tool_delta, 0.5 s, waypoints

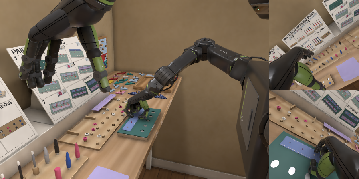R 5 422 788, -5 99 -12, -93 0 38, 10, tips 17 30 106, 18 64 108, 6 45 63, -10 43 56, -22 42 51. L -104 108 335, 0 100 0, 94 0 -33, 96, tips 15 12 123, 21 -106 124, 4 -106 125, -13 -107 122, -28 -104 102. Base. Camera 435, 0 34 94, 100 0 0

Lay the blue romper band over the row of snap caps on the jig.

R500500500500500500507t500496501i499505500m500499510r500498509l501497509 L500500500500500500500 B500500500
